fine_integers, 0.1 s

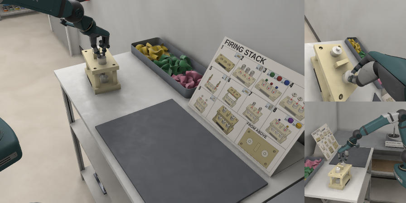R 587 5 160, 0 0 -100, 100 -2 0, 2, tips 16 33 125, 16 57 126, 6 45 63. Base. Camera -92 -845 688, 62 52 -59, 65 -76 0
58707,489,15965,22392,22020,-28,226,1579,3338,12460,1616,5663,12586,632,4465,6274,0,0,0

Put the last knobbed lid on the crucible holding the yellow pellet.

58709,489,15899,22402,21989,-60,375,1579,3138,12460,1616,5863,12586,630,4461,6255,22,-2,-2
